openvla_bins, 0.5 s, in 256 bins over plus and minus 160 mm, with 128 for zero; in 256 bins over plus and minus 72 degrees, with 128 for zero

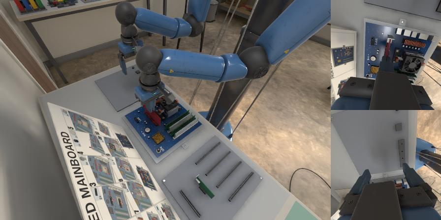R -147 -203 703, -3 62 78, 78 -47 40, 94. L -59 -9 591, -7 59 81, 78 -47 41, 1. Base. Camera 556, 3 -62 -78

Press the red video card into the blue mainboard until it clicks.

128 128 128 128 128 128 254 127 130 133 129 128 128 1 128 128 128
